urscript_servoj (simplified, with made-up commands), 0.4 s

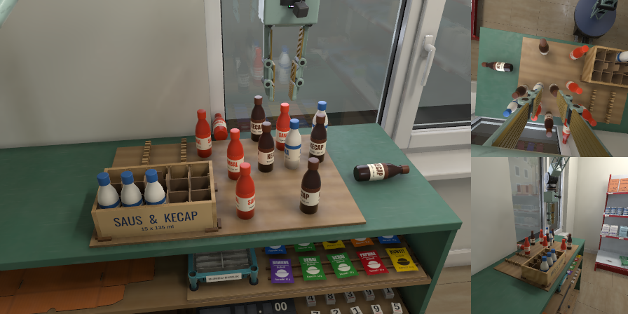R joints 31 48 83 1 50 -32, 798 -452 258, -1 3 -100, 0 100 3, 42. Torso joints 225. Base. Camera -77 -256 647, 83 -7 -55, -10 -99 -2
servoj([0.5377, 0.8440, 1.4431, 0.0184, 0.8797, -0.5534])
rq_move(194)
set_torso([0.225])
set_base([0.000, 0.000, 0.0000])

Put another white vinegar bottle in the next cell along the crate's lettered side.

servoj([0.5605, 0.9444, 1.3562, 0.0032, 0.8379, -0.5658])
set_base([0.000, 0.000, 0.0001])
